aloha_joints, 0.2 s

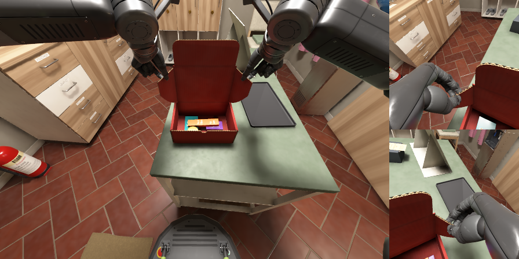R joints 115 41 -80 103 68 -97 111, 578 -168 212, 21 33 -92, 71 -70 -9, 0, tips 14 40 124, 24 53 125, 5 53 125, -10 42 56, -22 42 51. L joints 137 29 -109 100 83 -80 122, 579 104 213, 21 -33 -92, -71 -70 9, 0, tips 15 -40 124, 23 -53 126, 6 -53 125, -10 -43 56, -22 -42 51. Torso joints 170. Base. Head 0 41. Camera 168 0 442, 62 0 -78, 1 -100 0
[2.398, 0.512, -1.909, 1.743, 1.453, -1.391, 2.132, 0.00, 0.015, -0.040, 0.124, 0.023, -0.053, 0.126, 0.006, -0.053, 0.125, -0.010, -0.043, 0.056, -0.022, -0.042, 0.051, 2.005, 0.713, -1.392, 1.804, 1.182, -1.699, 1.938, 0.00, 0.014, 0.040, 0.124, 0.024, 0.053, 0.125, 0.005, 0.053, 0.125, -0.010, 0.042, 0.056, -0.022, 0.042, 0.051, 0.170, 0.000, 0.000, 0.000, 0.005, 0.716]

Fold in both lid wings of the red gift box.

[2.400, 0.493, -1.903, 1.757, 1.485, -1.400, 2.324, 0.00, 0.019, -0.056, 0.118, 0.022, -0.044, 0.122, 0.005, -0.045, 0.121, -0.010, -0.043, 0.056, -0.022, -0.042, 0.051, 1.986, 0.694, -1.367, 1.825, 1.198, -1.732, 2.135, 0.00, 0.019, 0.057, 0.118, 0.022, 0.046, 0.122, 0.005, 0.042, 0.120, -0.011, 0.042, 0.056, -0.021, 0.041, 0.051, 0.170, 0.000, 0.000, 0.000, 0.003, 0.717]
